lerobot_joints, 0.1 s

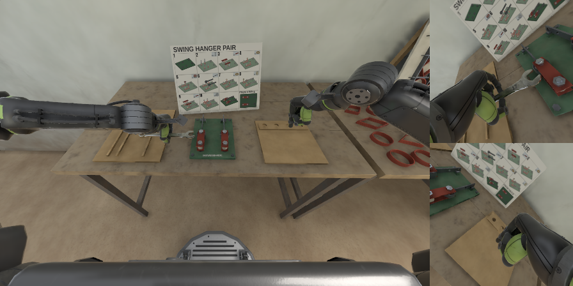R joints 83 69 -69 118 73 -74 35, 470 -270 120, -1 -1 -100, 97 24 -1, 0, tips 21 44 80, 17 47 124, 6 44 75, -10 40 66, -22 38 60. L joints 110 48 -118 124 52 -66 90, 479 178 47, 5 1 -100, -100 -5 -5, 4, tips 18 -33 106, 20 -59 108, 7 -45 63, -10 -43 56, -22 -42 51. Torso joints 328. Base. Head 0 50. Camera 99 -1 462, 64 0 -77, 0 -100 0
{"right_j1.pos": 82.5, "right_j2.pos": 68.7, "right_j3.pos": -68.7, "right_j4.pos": 117.9, "right_j5.pos": 73.2, "right_j6.pos": -74.3, "right_j7.pos": 35.1, "right_grip.pos": 0, "right_thumb_x.pos": 20.8, "right_thumb_y.pos": 43.8, "right_thumb_z.pos": 80.3, "right_index_x.pos": 17.4, "right_index_y.pos": 46.6, "right_index_z.pos": 124.1, "right_middle_x.pos": 6.3, "right_middle_y.pos": 43.5, "right_middle_z.pos": 74.7, "right_ring_x.pos": -9.9, "right_ring_y.pos": 40.2, "right_ring_z.pos": 66.0, "right_little_x.pos": -22.3, "right_little_y.pos": 38.3, "right_little_z.pos": 60.0, "left_j1.pos": 110.4, "left_j2.pos": 48.4, "left_j3.pos": -118.2, "left_j4.pos": 123.5, "left_j5.pos": 51.9, "left_j6.pos": -66.4, "left_j7.pos": 89.5, "left_grip.pos": 4, "left_thumb_x.pos": 17.6, "left_thumb_y.pos": -32.9, "left_thumb_z.pos": 106.1, "left_index_x.pos": 20.0, "left_index_y.pos": -59.2, "left_index_z.pos": 108.0, "left_middle_x.pos": 6.7, "left_middle_y.pos": -44.7, "left_middle_z.pos": 62.7, "left_ring_x.pos": -10.4, "left_ring_y.pos": -42.6, "left_ring_z.pos": 55.7, "left_little_x.pos": -21.8, "left_little_y.pos": -41.9, "left_little_z.pos": 50.9, "t1.pos": 328.1, "forward.pos": 0.0, "left.pos": 0.0, "turn_left.pos": 0.0, "pan.pos": 0.0, "tilt.pos": 49.9}

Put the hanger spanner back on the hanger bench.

{"right_j1.pos": 82.6, "right_j2.pos": 68.8, "right_j3.pos": -68.7, "right_j4.pos": 118.0, "right_j5.pos": 73.2, "right_j6.pos": -74.3, "right_j7.pos": 35.2, "right_grip.pos": 0, "right_thumb_x.pos": 20.8, "right_thumb_y.pos": 43.9, "right_thumb_z.pos": 80.2, "right_index_x.pos": 17.2, "right_index_y.pos": 47.3, "right_index_z.pos": 124.7, "right_middle_x.pos": 6.2, "right_middle_y.pos": 43.0, "right_middle_z.pos": 75.1, "right_ring_x.pos": -10.0, "right_ring_y.pos": 40.2, "right_ring_z.pos": 65.8, "right_little_x.pos": -22.3, "right_little_y.pos": 38.3, "right_little_z.pos": 59.9, "left_j1.pos": 114.2, "left_j2.pos": 50.0, "left_j3.pos": -116.1, "left_j4.pos": 123.5, "left_j5.pos": 57.6, "left_j6.pos": -67.3, "left_j7.pos": 84.7, "left_grip.pos": 0, "left_thumb_x.pos": 19.4, "left_thumb_y.pos": -46.9, "left_thumb_z.pos": 98.3, "left_index_x.pos": 21.1, "left_index_y.pos": -44.1, "left_index_z.pos": 98.7, "left_middle_x.pos": 6.8, "left_middle_y.pos": -44.5, "left_middle_z.pos": 63.3, "left_ring_x.pos": -9.8, "left_ring_y.pos": -42.5, "left_ring_z.pos": 55.6, "left_little_x.pos": -21.3, "left_little_y.pos": -41.4, "left_little_z.pos": 51.5, "t1.pos": 328.1, "forward.pos": 0.0, "left.pos": 0.0, "turn_left.pos": 0.0, "pan.pos": -0.1, "tilt.pos": 49.9}
